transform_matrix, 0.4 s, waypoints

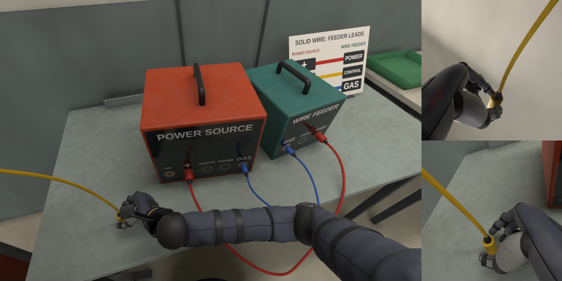R 364 222 43, -7 79 -61, 100 1 -9, 20, tips 15 22 124, 15 71 126, 6 43 73, -9 40 64, -21 39 59. L 375 236 790, 61 59 53, -74 67 10, 6, tips 16 -33 124, 15 -63 125, 7 -45 63, -10 -43 56, -22 -41 51. Base. Head -6 49. Camera 128 -8 606, 66 -7 -75, -10 -100 0
right matrix: 0.067 0.996 -0.067 0.364 0.615 0.012 0.788 0.222 0.786 -0.094 -0.612 0.043; gripper: 0.020; thumb: 0.015 0.022 0.124; index: 0.015 0.071 0.126; middle: 0.006 0.043 0.073; ring: -0.009 0.040 0.064; little: -0.021 0.039 0.059
left matrix: 0.292 -0.737 0.609 0.375 0.452 0.668 0.591 0.236 -0.843 0.103 0.529 0.790; gripper: 0.006; thumb: 0.016 -0.033 0.124; index: 0.015 -0.063 0.125; middle: 0.007 -0.045 0.063; ring: -0.010 -0.043 0.056; little: -0.022 -0.041 0.051
base: 0.000 0.000 0.000
head: -0.099 0.850

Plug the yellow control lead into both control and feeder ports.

right matrix: 0.040 0.998 -0.046 0.362 0.626 0.011 0.780 0.222 0.779 -0.060 -0.624 0.035; index: 0.016 0.071 0.126; middle: 0.006 0.044 0.074; ring: -0.010 0.041 0.066
left matrix: 0.282 -0.742 0.609 0.375 0.452 0.662 0.597 0.236 -0.846 0.107 0.522 0.791; gripper: 0.000; thumb: 0.018 -0.055 0.116; index: 0.019 -0.041 0.117; little: -0.021 -0.041 0.051
base: 0.000 0.000 0.001
